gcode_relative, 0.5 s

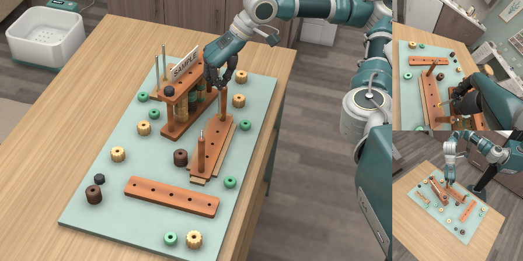R 296 -462 211, 0 -1 -100, 98 22 0, 0, tips 15 38 125, 24 52 126, 6 52 125, -10 41 61, -21 40 55. Base. Camera 553 494 1064, -14 -68 -72, -98 20 0

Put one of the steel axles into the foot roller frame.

G91 G1 X-0.5 Y1.4 Z-29.5 A0.2 B0.1 C1.2 S0.0
